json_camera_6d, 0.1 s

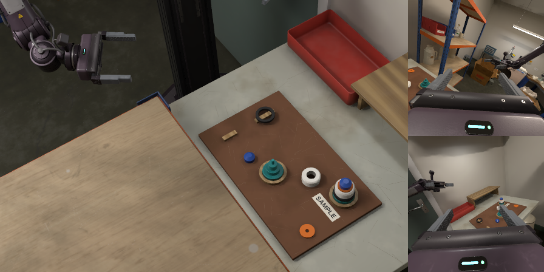R -187 -194 1526, 100 2 -5, -4 90 -43, 110. L 110 -381 1556, -61 71 -35, -78 -61 14, 110. Base. Camera 1429, -10 -58 -81
{"right": {"position": [-0.187, -0.194, 1.526], "rotation": [-0.038, -0.436, -0.899, -0.044, 0.900, -0.434], "gripper": 0.110}, "left": {"position": [0.110, -0.381, 1.556], "rotation": [0.107, -0.359, -0.927, -0.782, -0.607, 0.145], "gripper": 0.110}, "base": [0.000, 0.000, 0.000]}

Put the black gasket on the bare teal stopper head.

{"right": {"position": [-0.186, -0.193, 1.525], "rotation": [-0.039, -0.436, -0.899, -0.044, 0.900, -0.435], "gripper": 0.110}, "left": {"position": [0.110, -0.381, 1.556], "rotation": [0.109, -0.357, -0.928, -0.781, -0.608, 0.142], "gripper": 0.110}, "base": [0.027, 0.000, 0.000]}
